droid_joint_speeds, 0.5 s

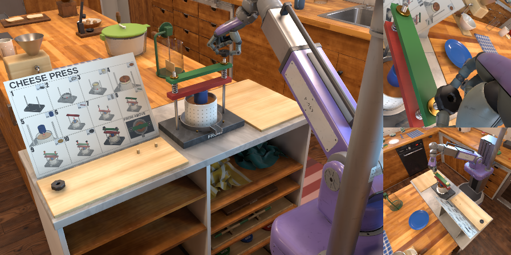R joints 11 119 139 30 -96 -46, 648 -8 250, 0 0 -100, 70 71 0, 14, tips 17 23 104, 17 73 105, 7 33 70, -8 28 64, -17 31 57. Torso joints 562. Camera -383 698 698, 76 -42 -50, -50 -87 -3

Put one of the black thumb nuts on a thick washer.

[0.00, -0.01, -0.002, 0.00, 0.01, 0.00, 1.00, 0.000, 0.000, 0.000, 0.000, 0.000, 0.000, 0.000, 0.000, 0.000, 0.000, 0.000, 0.000, 0.000, 0.000, 0.000, 0.000]
